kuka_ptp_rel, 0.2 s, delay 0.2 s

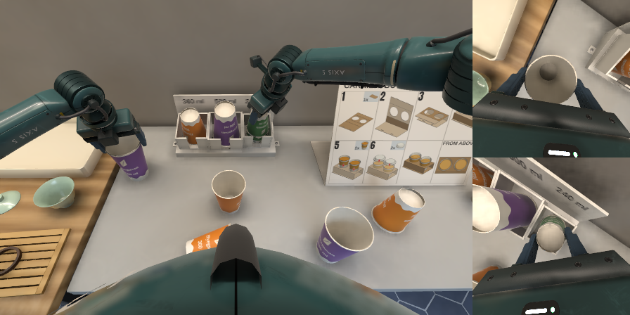R joints 96 17 -115 69 -89 49 8, 636 -70 147, 39 16 -91, 69 -70 17, 52. L joints 58 53 -60 98 -122 85 55, 529 304 128, 29 7 -95, 26 -96 0, 91. Torso joints 389. Base. Head 0 49. Camera 106 0 554, 66 0 -75, 0 -100 0

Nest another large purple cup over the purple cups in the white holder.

R: PTP_REL {A1 0.02, A2 0.25, A3 0.04, A4 0.32, A5 -0.03, A6 -0.16, A7 0.06}
R: GRIP(69.3)
L: PTP_REL {A1 -0.06, A2 0.22, A3 0.05, A4 0.38, A5 -0.01, A6 0.03, A7 0.16}
L: GRIP(87.5)
